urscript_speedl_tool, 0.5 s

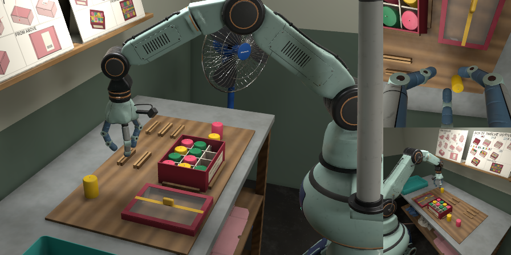R -189 614 1138, 2 100 0, -66 1 -75, 44, tips 0 -30 146, 26 15 146, -26 15 146. Base. Camera 776, 0 44 90, 100 0 0

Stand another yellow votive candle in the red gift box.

speedl(in_tool([-0.116, 0.137, 0.045, -0.01, 0.00, 0.10]), a=5)
rq_move(176)
set_thumb([0.000, 0.000, 0.000])
set_index([0.000, 0.000, 0.000])
set_middle([0.000, 0.000, 0.000])
set_base([0.000, 0.000, 0.000])
